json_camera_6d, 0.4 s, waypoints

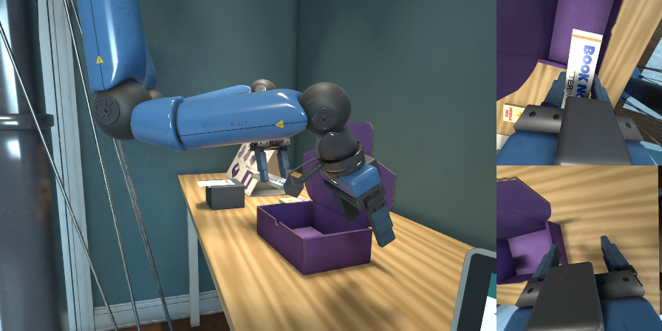R 202 100 573, 42 81 41, 32 29 -90, 80. L 68 27 864, 13 98 -14, -90 6 -42, 49. Base. Camera 309, 0 -99 -16
{"right": {"position": [0.202, 0.100, 0.573], "rotation": [0.847, -0.512, 0.140, 0.322, 0.286, -0.903], "gripper": 0.080}, "left": {"position": [0.068, 0.027, 0.864], "rotation": [0.407, -0.186, -0.894, -0.903, 0.062, -0.425], "gripper": 0.049}, "base": [0.000, 0.000, 0.000]}

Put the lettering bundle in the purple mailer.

{"right": {"position": [0.202, 0.100, 0.573], "rotation": [0.847, -0.512, 0.140, 0.322, 0.287, -0.902], "gripper": 0.080}, "left": {"position": [0.141, 0.091, 0.762], "rotation": [0.330, -0.179, -0.927, -0.937, 0.055, -0.344], "gripper": 0.045}, "base": [0.000, 0.000, 0.001]}
